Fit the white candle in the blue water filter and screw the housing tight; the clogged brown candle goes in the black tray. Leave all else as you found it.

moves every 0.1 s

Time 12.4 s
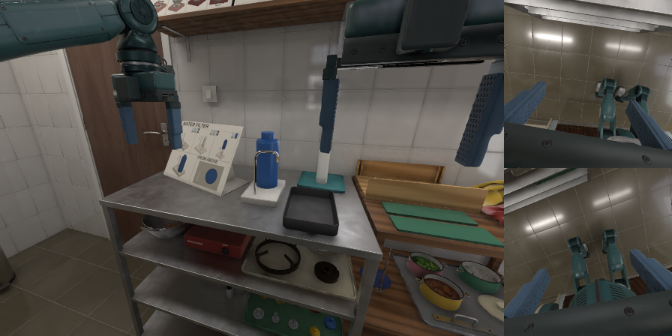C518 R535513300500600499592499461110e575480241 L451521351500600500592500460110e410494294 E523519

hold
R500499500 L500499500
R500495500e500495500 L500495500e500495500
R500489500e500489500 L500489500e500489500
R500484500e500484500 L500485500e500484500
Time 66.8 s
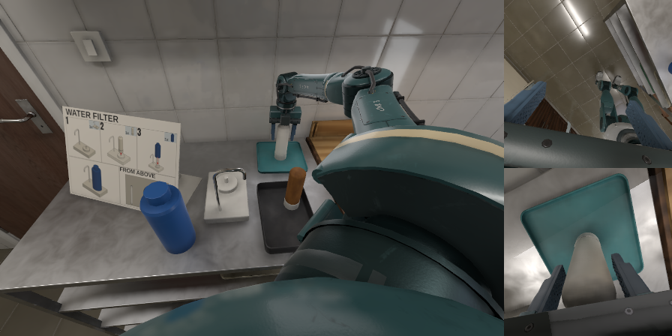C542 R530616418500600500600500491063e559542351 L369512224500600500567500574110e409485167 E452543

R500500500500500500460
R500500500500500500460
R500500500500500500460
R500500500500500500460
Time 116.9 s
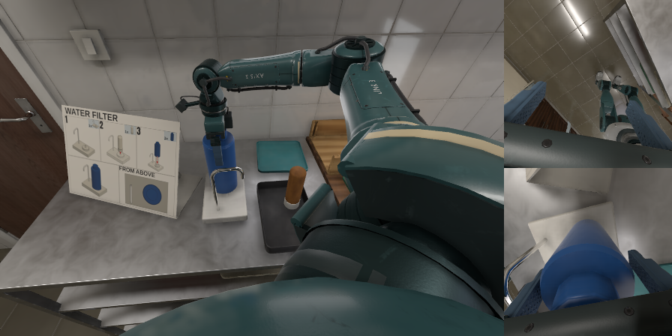C542 R476594371500600500489500599106e549531353 L369511224500600500567500574110e409485167 E452543

R501500500500457499500
R501500500500447500500
R500500500500444500500
R500500500500444500500e500500500
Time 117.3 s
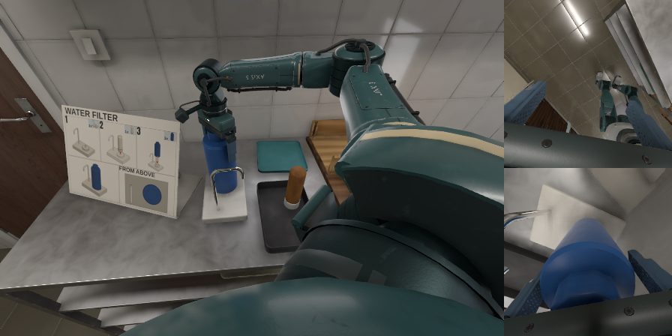C542 R477594371500600500425500566106e549532353 L369511224500600500567500574110e409485167 E452543

R500500500500445500500
R500500500500444500500
R500500500500444500500
R500500500500445500500e499498500
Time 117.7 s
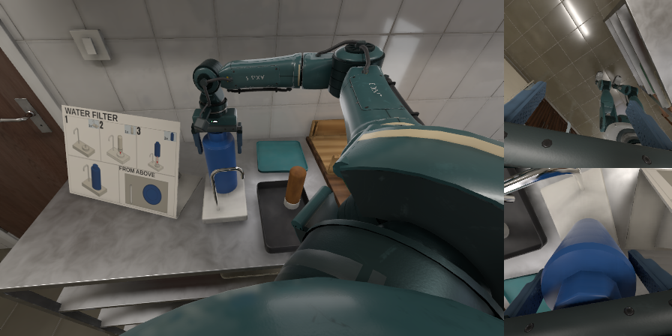C542 R477594371500600500401500487106e549532353 L369511224500600500567500574110e409485167 E452543

R500500500500445499500
R499500500500444500500
R500500500499443500500
R501500500500444500500
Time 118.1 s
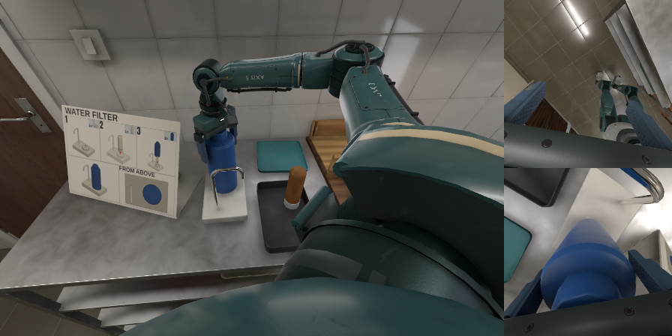C542 R477594371500600500443500418106e549532353 L369511224500600500567500574110e409485167 E452543

R500500500500444500500e500500500
R500500500500444500500
R500500500500444500500
R500500500500444499500
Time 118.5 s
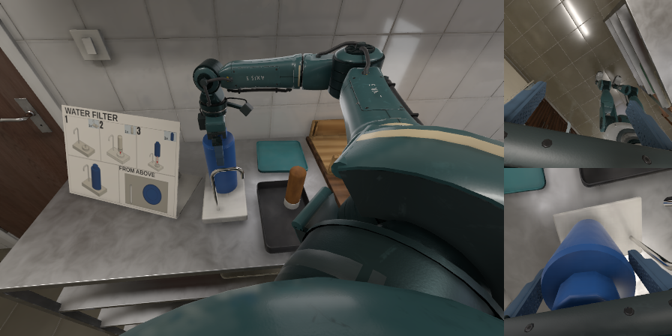C542 R477594371500600500524500403106e550533353 L369511224500600500567500574110e410485167 E452543

R500500500500444499500e499498500
R500500500500445500500
R500500500499445500500
R500500500499457500500
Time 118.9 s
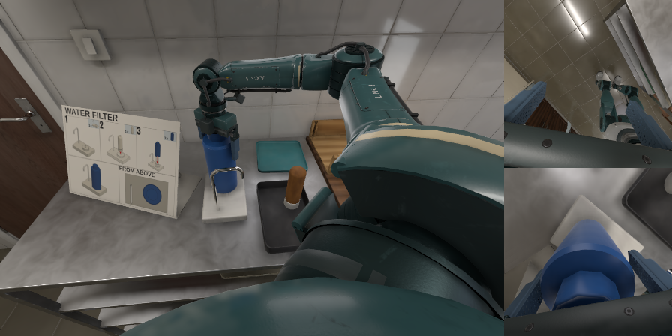C542 R477594371500600501583500444106e549533353 L369511224500600500567500574110e409485167 E452543

R500500500500472500460
R500500500500486500460
R500500500500495500460
R500500500500500500460
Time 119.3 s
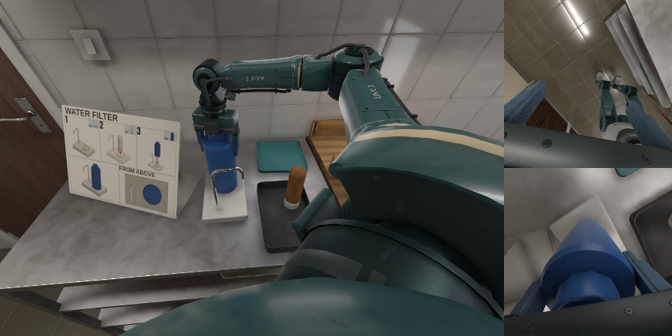C542 R477594371500600500598500478092e549534353 L369511224500600500567500574110e409485167 E452543

R500500500500503500490
R500500500500522500490
R500500500500545500490e498495500
R500500500500556500500
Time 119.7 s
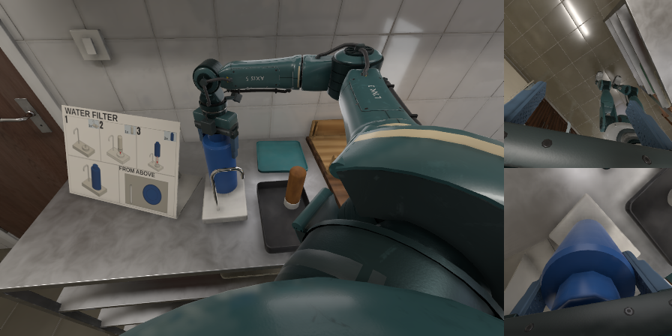C542 R477594371500600500584500446092e549533353 L369511224500600500567500574110e409485167 E452543

R500501500500557500500
R500501500501558500500
R500501500501558500500
R500501501501558500500
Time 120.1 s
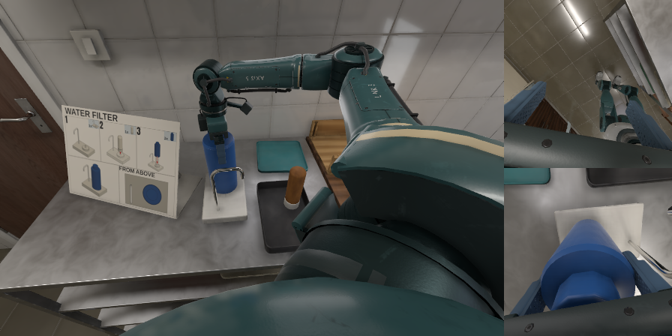C542 R477595371500600500513500401092e549533353 L369511224500600500567500574110e409485167 E452543

R500501501501557500500e499498500
R500501501501558500500
R500501501501558500500
R500501501501558500500e499497500
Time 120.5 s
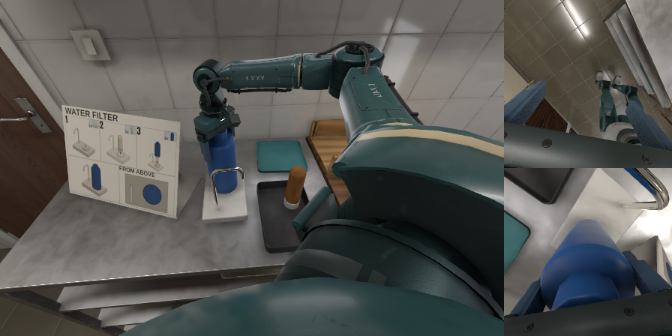C542 R477595371500600500433500426092e549533353 L369511224500600500567500574110e409485167 E452543

R500501501501558500500
R500501501501558500500
R500501501501559500500
R501501501501559500500e499498500
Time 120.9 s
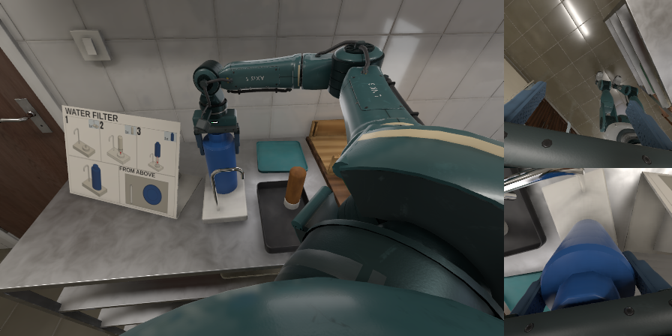C542 R476595371500600500400500505092e549532353 L369512224500600500567500574110e409485167 E452543

R501501501500558500500
R501501501500557500500
R501501501500558500500
R501501501500558500500e499498500
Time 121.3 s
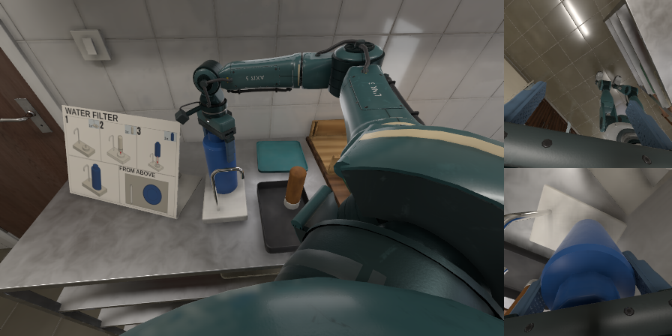C542 R476595371500600500440500580092e549532353 L369512224500600500567500574110e410485167 E452543

R501501501500556500500
R501501501500536500500
R501501501500514500500
hold
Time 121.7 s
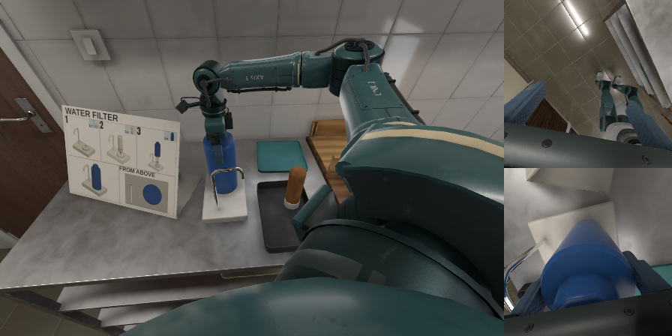C542 R476595371500600500490500599092e549531353 L369511224500600500567500574110e410485167 E452543

hold
R501501501500499500514
hold
hold
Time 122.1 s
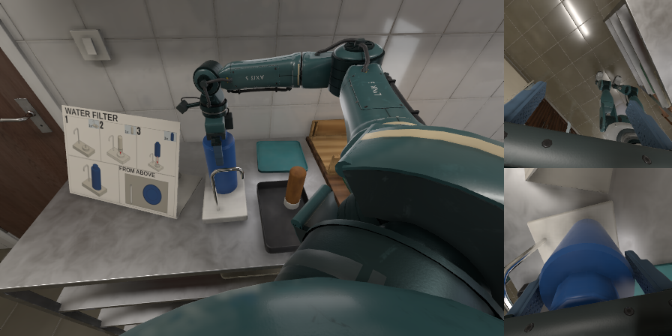C542 R477595371500600500490500600102e549531353 L369511224500600500567500574110e409485167 E452543

R500500500500500500500
R500500499500497500500
R500499499500478500500
R500499500500455500500e499498500
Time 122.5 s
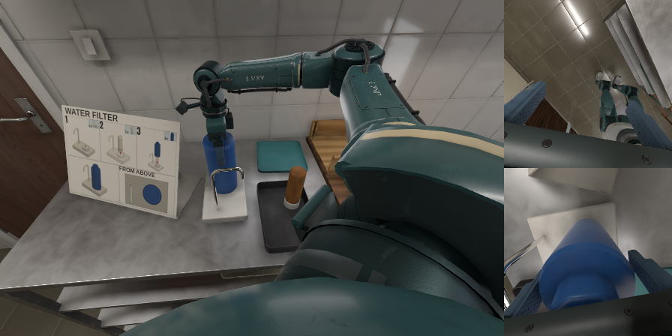C542 R477595371500600500476500597106e549532353 L369511224500600500567500574110e409485167 E452543

R500500500500444499500
R500499500500442500500
R500500500500441500500
R500500500500440500500
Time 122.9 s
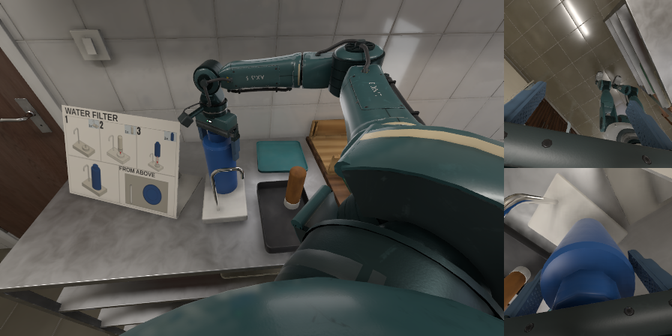C542 R477595371500600500416500555106e549532353 L369511224500600500567500574110e410485167 E452543

R500501500500441500500e499499500
R500500500500441500500
R500499500500441500500
R500500500500442500500
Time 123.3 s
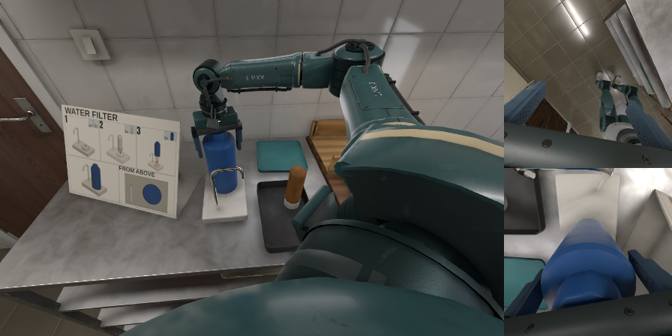C542 R477595371500600500409500458106e549532353 L369511224500600500567500574110e410485167 E452543

R500501500500442500500
R500500500500442499500e499498500
R500500500500442499500
R499499500500441500500
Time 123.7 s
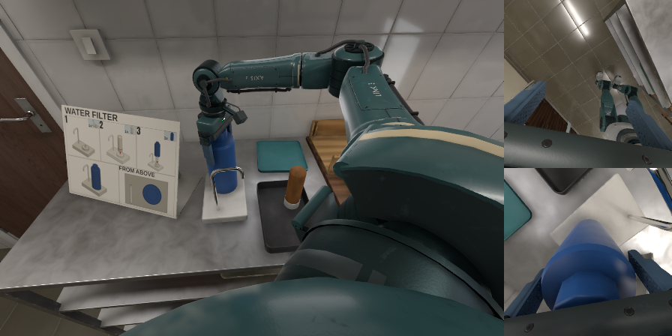C542 R477595371501600501475501403106e549532353 L369511224500600500567500574110e409485167 E452543

R500500500499441500500
R500500500499441500500
R500500500500442500500e500499500
R501500500500441500500
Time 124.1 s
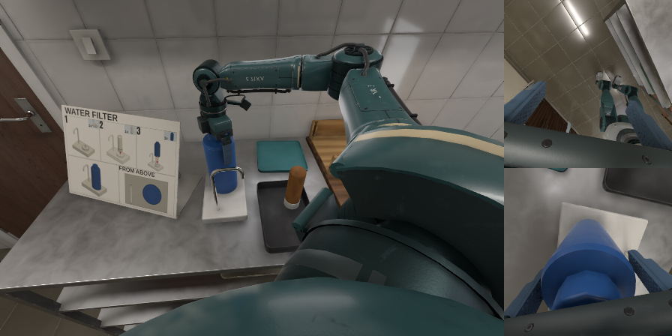C542 R477595371500600500559500419106e549533353 L369511224500600500567500574110e409485167 E452543

R500500500500441500500
R500501500500444500500
R500500500500456499500
R500500500500471499460e499498500
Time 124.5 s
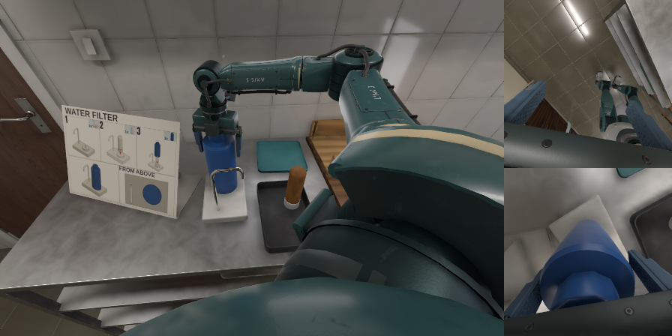C542 R477595371500600501599500486106e549534353 L369511224500600500567500574110e409485167 E452543

R500500500500486500460
R500500500500495500460
R500500500500499500460
R501500500500500500490
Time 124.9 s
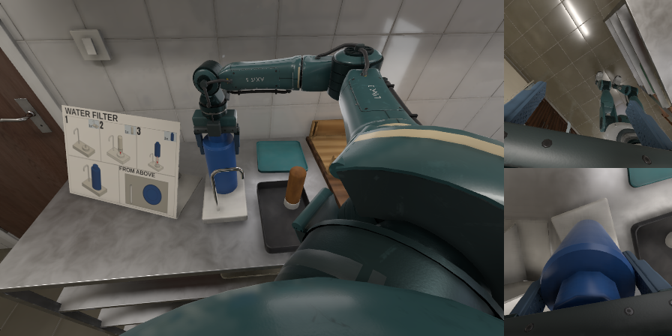C542 R477595371500600501600500500092e549533353 L369511224500600500567500574110e409485167 E452543

R501500500500501500490
R500500500500503500490
R500500500500522500500
R500501500500544500500
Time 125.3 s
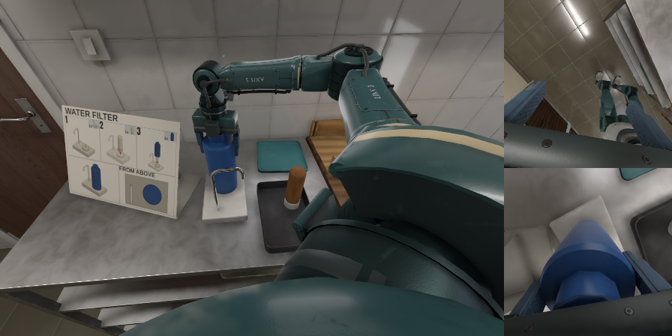C542 R477595371500600501597500476092e549534353 L369511224500600500567500574110e409485167 E452543

R501501500500554500500
R501501500500556500500e499498500
R500502500500557500500
R500502500500556500500
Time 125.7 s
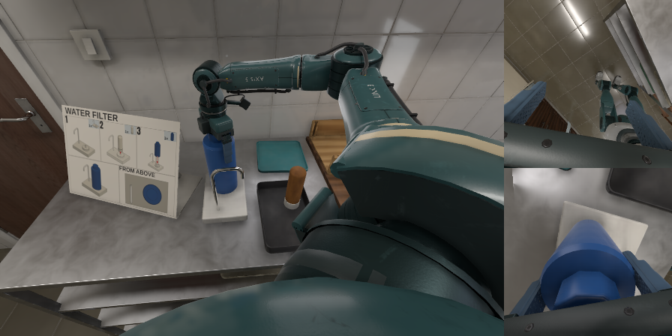C542 R477595371501600500547500412092e549533353 L369511224500600500567500574110e409485167 E452543

R500502500500556500500e499498500
R500502500501557500500
R500503501501556500500
R500503501501556500500
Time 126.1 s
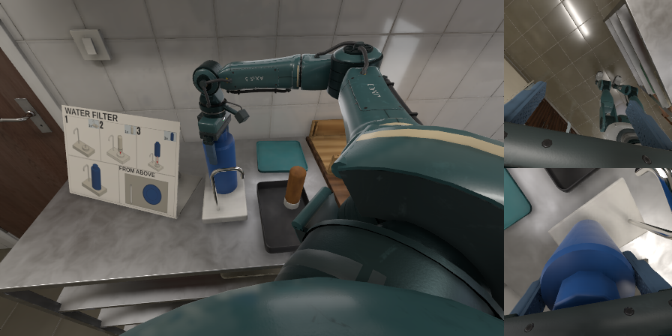C542 R477595371500600500474500403092e549533353 L369511224500600500567500574110e409485167 E452543

R500503501501557500500
R500504501501556500500e500498500
R500504501501557500500e499497500
R501504501501556500500e499498500
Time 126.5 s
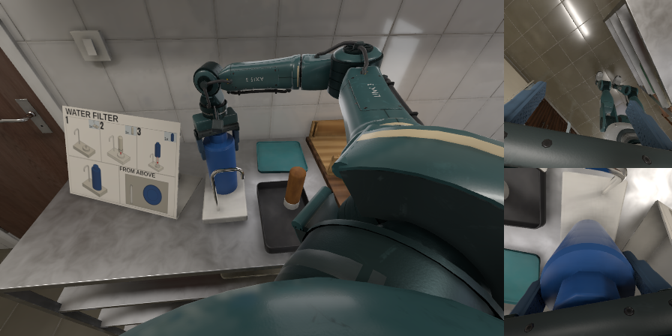C542 R476596371500600499410500456092e549533353 L369512224500600500567500574110e409485167 E452543

R501504501501557500500
R501505501501556499500
R501505501501556499500
R501505501501556499500
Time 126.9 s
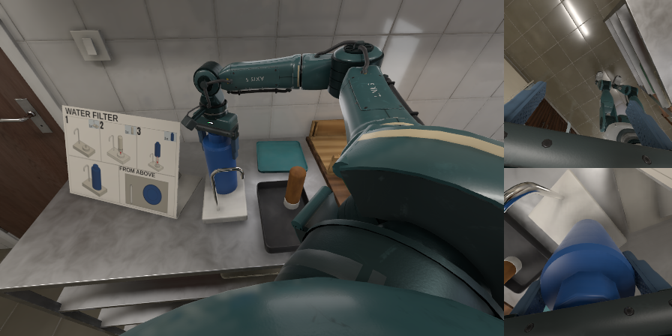C542 R476596371500600500413500549092e549532353 L369511224500600500567500574110e409485167 E452543

R501505501501550499500e499498500
R501506501500543499500e498498500
R501506501500533500500e499499500
R501506501500526500500
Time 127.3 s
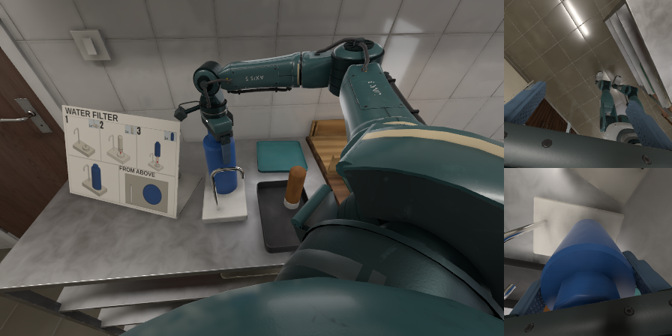C542 R476595371500600500454500589092e549531353 L369511224500600500567500574110e409485167 E452543

R501506501500520500500
R501506501500516500500
R501506501500512500500
R501506501500508500500
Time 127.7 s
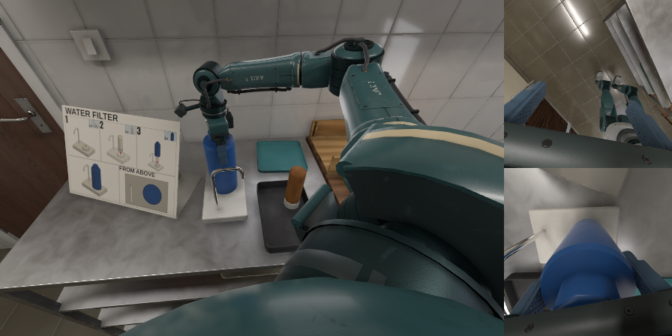C542 R476595371500600500471500596092e549531353 L369511224500600500567500574110e409485167 E452543

R501506501500505500500
hold
R501505501500504500500
hold
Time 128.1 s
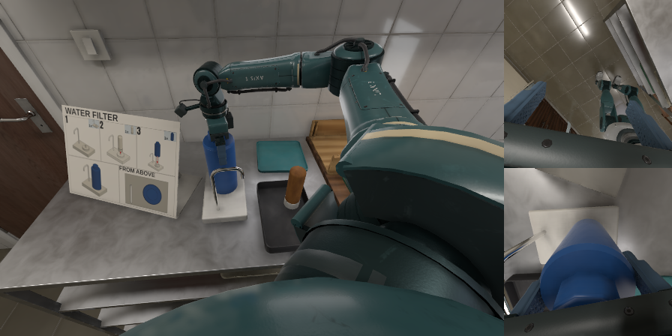C542 R476596371500600500473500596092e549531353 L369511224500600500567500574110e409485167 E452543

R501505501500503500510
R501505501500501500507
R500502500501499500514
R500501500
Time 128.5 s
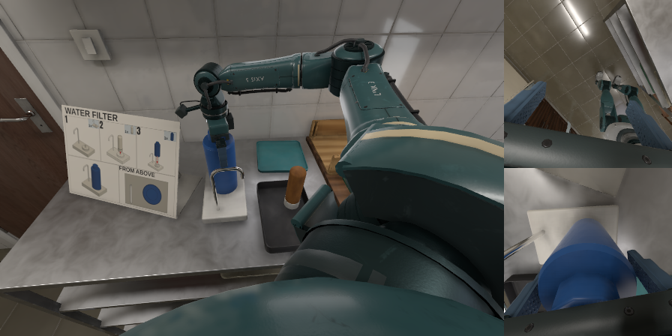C542 R477596371500600500473500596108e549531353 L369511224500600500567500574110e409485167 E452543

R500501500500499500500
hold
R499500500
R499496500
R500488500
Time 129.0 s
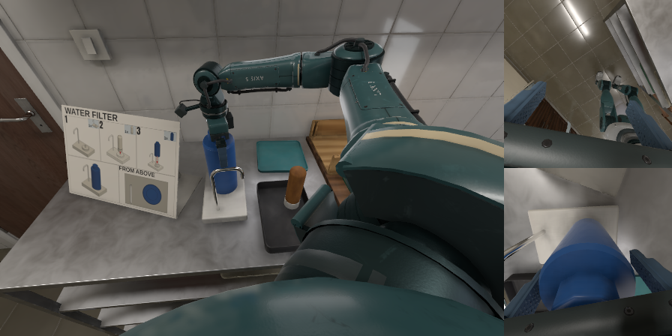C542 R477595371500600500472500596110e549531353 L369511224500600500567500574110e409485167 E452543

R500475500
R500464500
R500456499
R501453497500499500500
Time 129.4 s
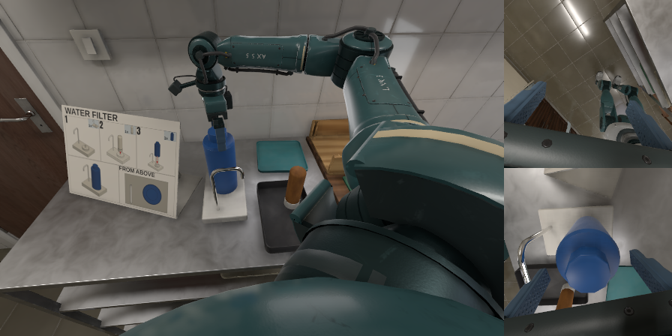C542 R477581371500600501472499596110e550527352 L369511224500600500567500574110e409485167 E452543

R505455490500495500500
R511461481499491499500e511487495
R517471472499488499500
R521480466500485500500
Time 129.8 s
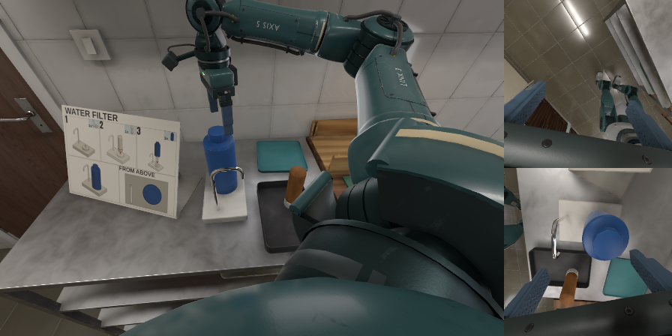C542 R483563361500600500458500591110e554523350 L369511224500600500567500574110e410485167 E452543

R522487465500484500500
R520490467499485500500
R515494476499489500500
R510497484499493499500
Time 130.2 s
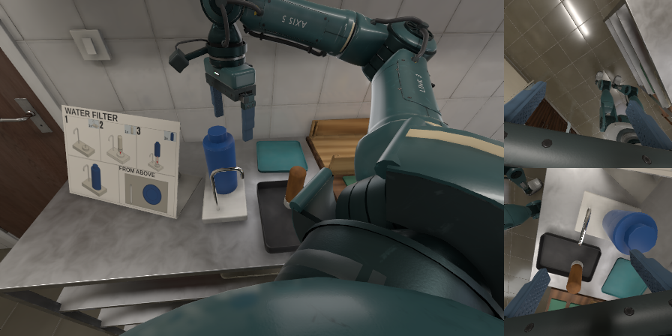C542 R490559350500600501442499581110e563524348 L369511224500600500567500574110e409485167 E452543

R504499492499496499500
hold
R500500500500500500500
hold
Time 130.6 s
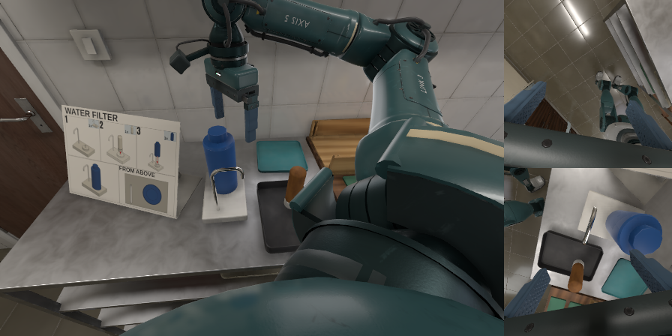C542 R491559348500600500439500579110e563524348 L369511224500600500567500574110e409485167 E452543

hold
hold
hold
hold
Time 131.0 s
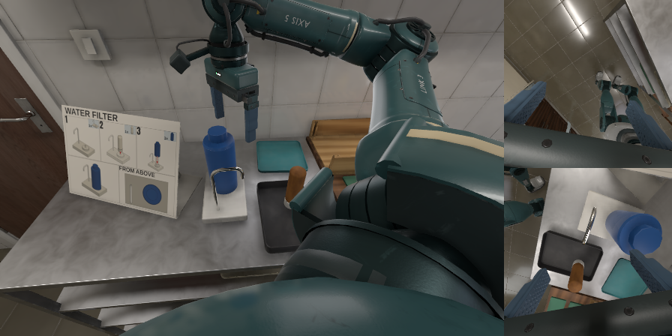C542 R491559348500600500439500579110e564524348 L369511224500600500567500574110e409485167 E452543

hold
hold
hold
hold
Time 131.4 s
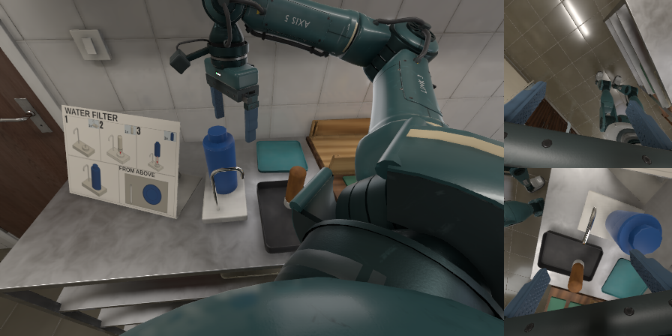C542 R491559348500600500439500580110e564524348 L369511224500600500567500574110e409485167 E452543

done
